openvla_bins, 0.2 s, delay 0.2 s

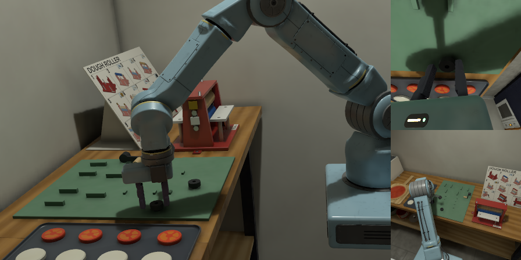R -69 152 1058, 11 95 29, 99 -12 1, 40. Base. Camera 469, -11 -95 -29

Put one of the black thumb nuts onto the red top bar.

127 128 128 129 127 128 140 128 128 128
